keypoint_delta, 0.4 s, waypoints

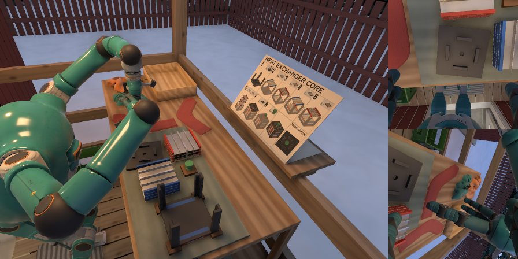R -195 474 683, -35 56 75, -51 -78 35, 126, tips 0 -75 146, 12 74 147, -12 74 147. L -210 526 787, 0 100 0, 26 0 -96, 126, tips 0 75 145, 12 -74 147, -12 -74 147. Camera 770, 3 61 79, 100 -4 0

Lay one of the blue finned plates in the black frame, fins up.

R523505494517531376519608476t500500500i500500500m500500500 L500500500
